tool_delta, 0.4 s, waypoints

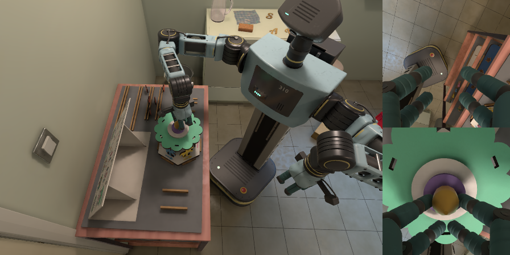R -42 746 500, -2 100 2, -45 -3 89, 23, tips 18 -20 131, 19 19 131, -19 9 128, -19 -8 128. L 303 629 201, 0 100 0, -94 0 -33, 33, tips 19 25 131, 19 -25 131, -19 -25 131, -19 25 131. Base. Camera 936, 0 84 54, 100 0 0

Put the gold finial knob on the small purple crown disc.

R510484501499497613486t501504499i499496499m500505501r500496501 L500501500500500500501t500500500i500500500m500500500r500499500 B500500500
